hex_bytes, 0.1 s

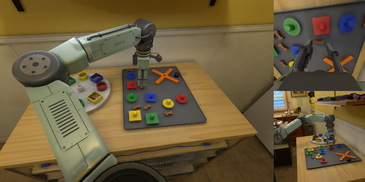R 28 417 496, 0 100 0, 1 0 100, 43. Base. Head -7 45. Camera 1346, 0 71 70, 100 0 0

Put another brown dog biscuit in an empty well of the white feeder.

800800861800800800A52800800800800800
